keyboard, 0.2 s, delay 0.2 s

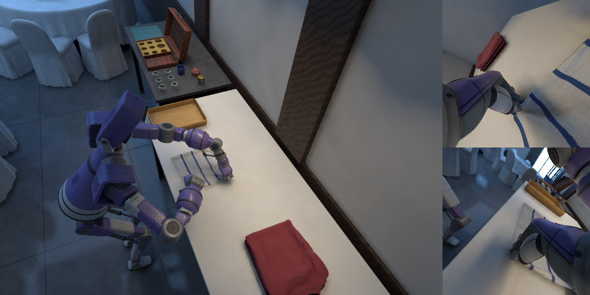R -131 1400 917, 0 100 0, -37 0 93, 0, tips 14 40 124, 21 49 125, 2 49 125, -13 47 122. L 85 1400 1005, 22 97 8, -36 0 93, 0, tips 14 -43 125, 22 -51 126, 7 -51 126, -13 -47 122. Base. Camera 1416, 3 75 66, 100 -4 0

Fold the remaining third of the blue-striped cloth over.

R> r8 w1 middle 0 -1 0 L> a1 r9 w1
